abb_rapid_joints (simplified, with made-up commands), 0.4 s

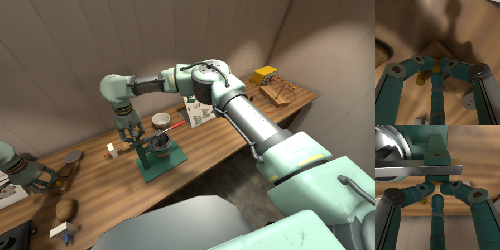R joints 95 -1 -101 72 124 -92 23, 537 84 218, 5 4 -100, 23 97 5, 10, tips 0 -13 147, 11 6 146, -11 6 146. L joints 71 57 -91 69 111 -83 -77, 517 486 61, 0 0 -100, 38 92 0, 9, tips 0 11 146, 11 -7 146, -11 -7 146. Torso joints 463. Base. Head -17 45. Camera 105 -20 680, 67 -21 -71, -29 -96 0
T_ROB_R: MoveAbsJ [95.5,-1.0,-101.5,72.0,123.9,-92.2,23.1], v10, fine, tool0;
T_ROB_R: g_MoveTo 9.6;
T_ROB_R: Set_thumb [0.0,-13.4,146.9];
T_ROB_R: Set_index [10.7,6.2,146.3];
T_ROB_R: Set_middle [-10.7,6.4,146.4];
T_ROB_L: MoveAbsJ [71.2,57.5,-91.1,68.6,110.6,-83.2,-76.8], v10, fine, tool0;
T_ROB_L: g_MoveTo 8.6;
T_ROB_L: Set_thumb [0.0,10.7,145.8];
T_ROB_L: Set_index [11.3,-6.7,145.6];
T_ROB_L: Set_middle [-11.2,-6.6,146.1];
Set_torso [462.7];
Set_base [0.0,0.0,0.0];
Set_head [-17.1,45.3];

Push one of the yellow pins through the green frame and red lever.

T_ROB_R: MoveAbsJ [95.1,-0.8,-101.7,72.5,123.3,-91.7,23.3], v20, fine, tool0;
T_ROB_R: g_MoveTo 10.0;
T_ROB_R: Set_index [11.0,6.5,146.5];
T_ROB_R: Set_middle [-11.0,6.7,146.6];
T_ROB_L: MoveAbsJ [72.0,58.0,-91.1,69.7,111.0,-84.3,-75.9], v20, fine, tool0;
T_ROB_L: g_MoveTo 0.0;
T_ROB_L: Set_thumb [0.0,-5.3,136.7];
T_ROB_L: Set_index [-9.7,5.3,131.6];
T_ROB_L: Set_middle [10.8,6.4,131.1];
